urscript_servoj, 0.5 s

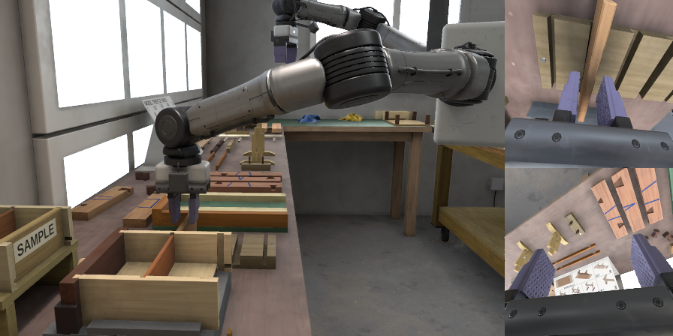R joints 123 29 -104 81 -62 97 -130, 561 -158 392, 0 0 -100, 0 100 0, 94. L joints 97 68 -116 78 -83 72 -63, 519 557 71, 0 0 -100, -95 -32 0, 24. Torso joints 346. Base. Camera 84 1242 330, 38 -90 -20, -92 -39 0
servoj([2.1418, 0.4976, -1.8217, 1.4071, -1.0871, 1.6888, -2.2668]) # right
rq_move(0) # right
servoj([1.6997, 1.1858, -2.0217, 1.3605, -1.4526, 1.2611, -1.0971]) # left
rq_move(190) # left
set_torso([0.346])
set_base([0.000, 0.000, 0.0000])

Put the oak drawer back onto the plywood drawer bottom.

servoj([1.6429, 1.1699, -2.0229, 1.3425, -1.4508, 1.2021, -1.0992]) # left
rq_move(255) # left
set_base([0.000, 0.000, -0.0001])
